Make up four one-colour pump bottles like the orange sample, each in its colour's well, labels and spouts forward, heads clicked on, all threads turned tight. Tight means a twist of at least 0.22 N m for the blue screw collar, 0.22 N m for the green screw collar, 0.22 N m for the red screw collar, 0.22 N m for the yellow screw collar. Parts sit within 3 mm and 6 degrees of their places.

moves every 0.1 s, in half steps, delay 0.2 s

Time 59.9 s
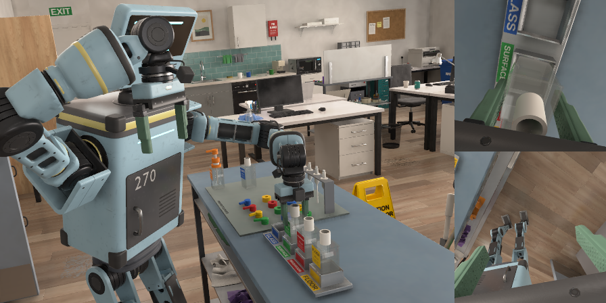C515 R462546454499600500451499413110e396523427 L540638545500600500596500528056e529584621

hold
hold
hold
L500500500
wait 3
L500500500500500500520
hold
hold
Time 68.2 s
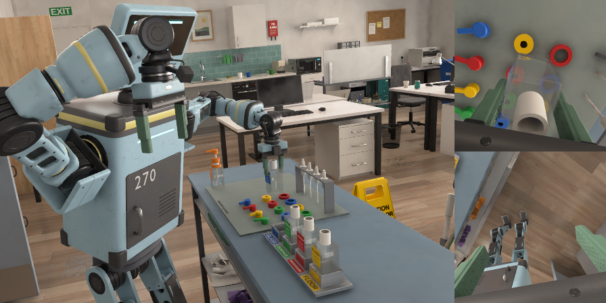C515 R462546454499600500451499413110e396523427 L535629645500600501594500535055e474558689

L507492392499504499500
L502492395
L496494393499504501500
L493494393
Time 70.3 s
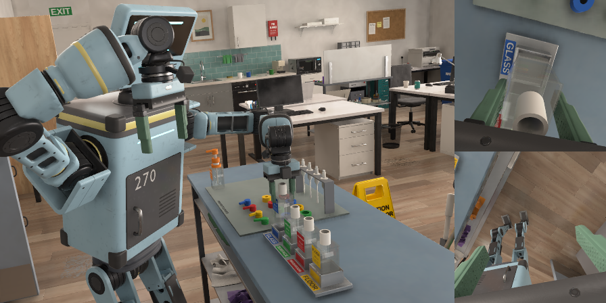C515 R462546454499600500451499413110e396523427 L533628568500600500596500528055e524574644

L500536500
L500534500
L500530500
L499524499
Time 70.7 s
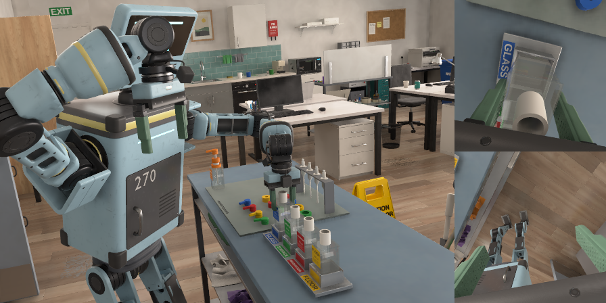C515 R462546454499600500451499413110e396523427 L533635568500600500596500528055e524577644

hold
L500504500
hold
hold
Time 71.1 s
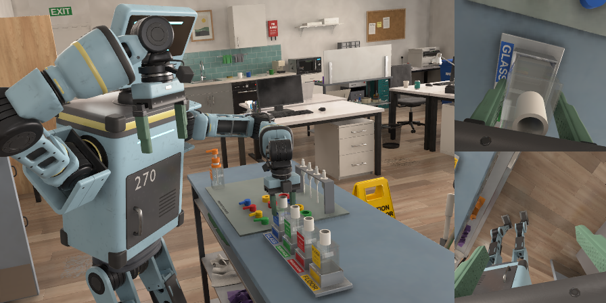C515 R461546454499600500451499413110e396523427 L533638567500600500596500528055e524579644

hold
L500500500
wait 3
L500500500500500500510
L500500500500500500507
hold
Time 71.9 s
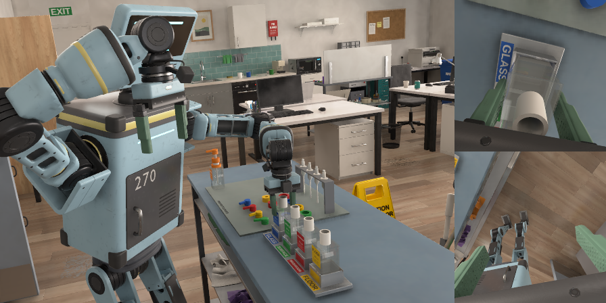C515 R462546454499600500451499413110e396523427 L533638567500600500596500528055e524579644

hold
L500496500
L500484500
L500464503500504500500
L502436507500514500500
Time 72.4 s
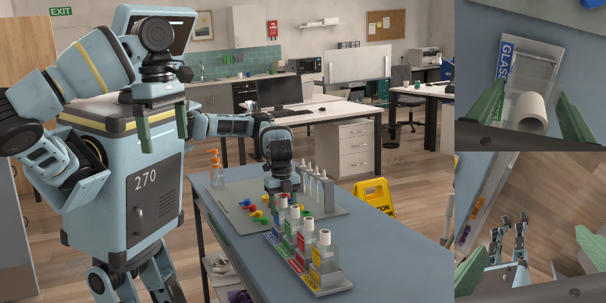C515 R462546454499600500451499413110e396523427 L533638567500600500596500528062e524579644

L510428525500528500500
L519454560500546500500
L530488587500558500500
L533518599500564503500
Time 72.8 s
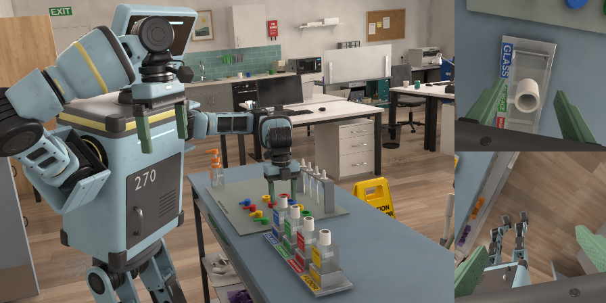C515 R462546454499600500451499413110e396523427 L534626570501600500599499517062e523574646

L533536599500566503500
L533544596500566500500
L531544594499564499500
L531544594500564500500
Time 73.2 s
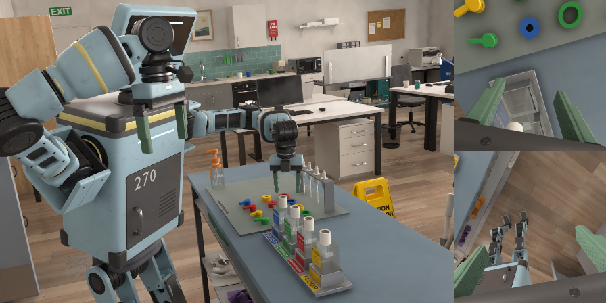C515 R462546454499600500451499413110e396523427 L541628590500600500596500471062e513571662

L531546594500566500500
L533550593500566500500
L529554585500562500500
L524562572500560500500
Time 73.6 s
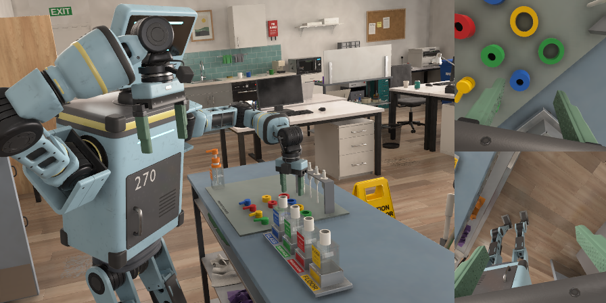C515 R461546454499600500451499413110e396523427 L548638611500600500571500429062e503570672

L517560553500550500500
L509548529500532500500
L505530510500516497500
L501512501
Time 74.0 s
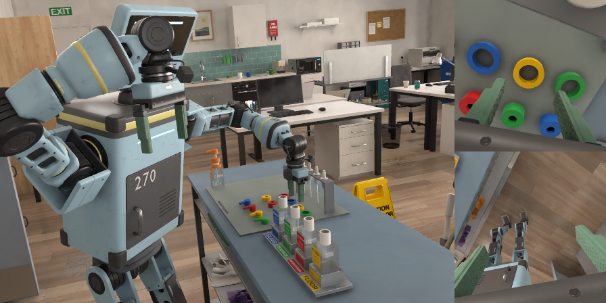C515 R462546454499600500451499413110e396523427 L553651627499600500535500406062e500570675

hold
hold
hold
hold
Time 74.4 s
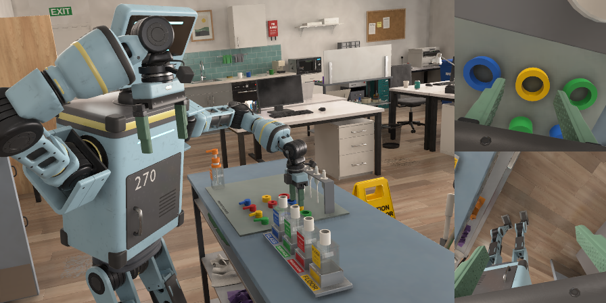C515 R461546454499600500451499413110e396523427 L554655628501600500528500404062e500571675

L503512497500500503496
L504524496
L503528497
L501526499
L500516500
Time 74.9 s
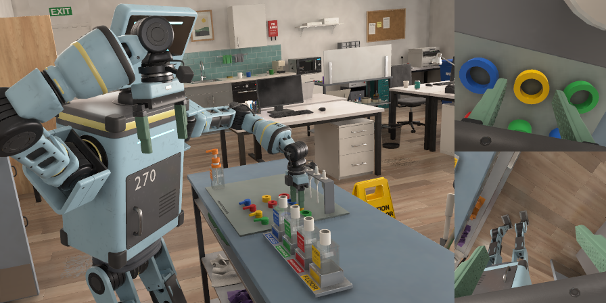C515 R461546454499600500451499413110e396523427 L554658627499600500528500404058e501572674

hold
hold
hold
hold
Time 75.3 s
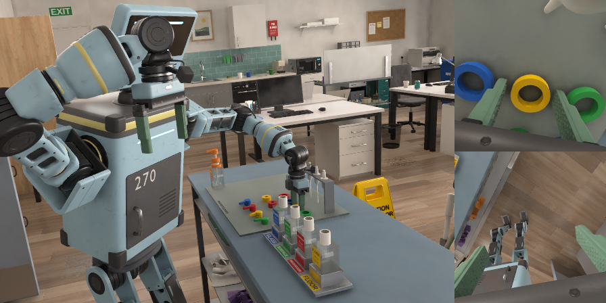C515 R462546454499600500451499413110e396523427 L555661627499600500528500404058e502573673

L500500500500500500460
L500500500500500500460
L500500500500500500460
L500500500500500500490
L501494499500500500490
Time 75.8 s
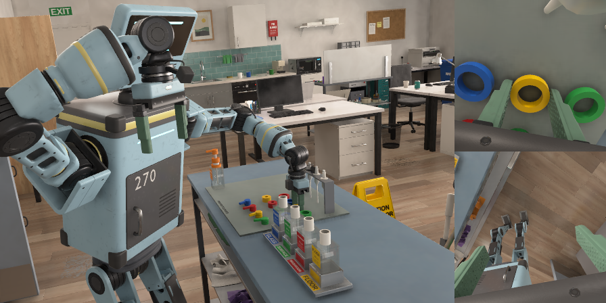C515 R462546454499600500451499413110e396523427 L555661627499600500528500404045e502573673

L500480497500500500490
L499462480500500503500
L498448453
L501444426499500504500e527500476
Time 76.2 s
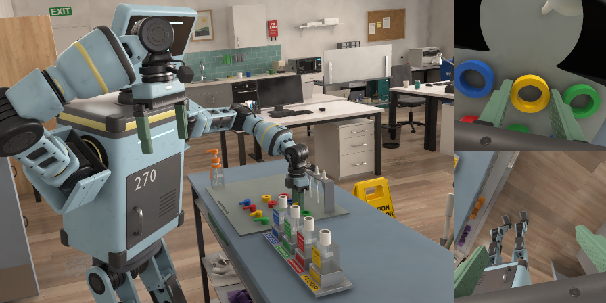C515 R462546454499600500451499413110e396523427 L555658627499600500528500404045e502573673

L501448408499500504500e542500462
L502454398499500504500
L499462395499500507500
L500462394498500506500
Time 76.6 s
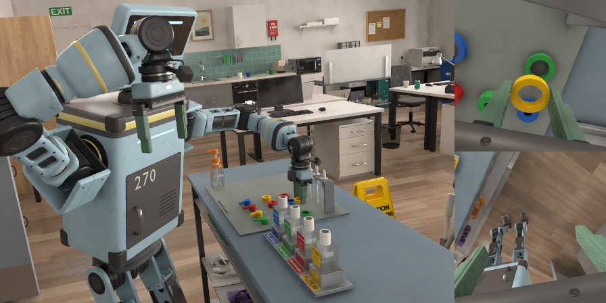C515 R462546454499600500451499413110e396523427 L555646610496600499528500404045e507572668

L500466391499500504500
L500468391499500504500
L500468391499500504500
L500468391498500506500
